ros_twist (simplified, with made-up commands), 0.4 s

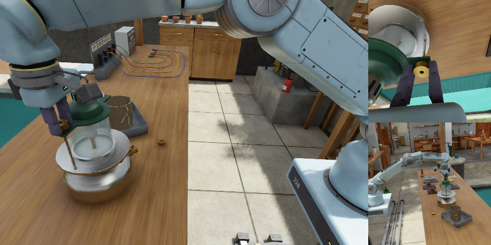R 733 33 233, 0 0 -100, 5 100 0, 25. Base. Camera 504 343 460, -1 -84 -55, -100 -2 5

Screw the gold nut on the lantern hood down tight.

twist: {linear: {x: 0.020, y: -0.012, z: 0.000}, angular: {x: 0.01, y: -0.01, z: -2.06}}
gripper: {position: 0.015}
cmd_vel: {linear: {x: 0.000, y: 0.000}, angular: {z: 0.000}}
